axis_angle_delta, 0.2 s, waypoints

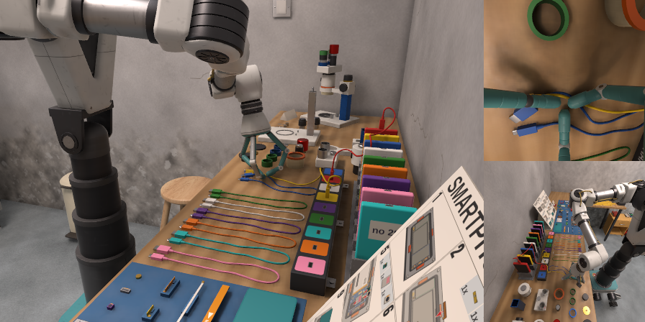R 444 147 -17, 22 -14 -96, 80 -53 26, 11, tips 0 -12 167, 10 6 167, -10 6 168. Base. Camera 611 -766 409, -23 90 -36, 97 25 -1

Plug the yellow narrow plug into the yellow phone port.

position: 0.0 0.3 0.6; rotation: -0.14 0.42 0.90 0.1; gripper: 1.4; thumb: 0.0 -0.2 0.1; index: 0.3 0.0 0.2; middle: 0.0 0.1 0.0
base: 0.0 0.0 0.0
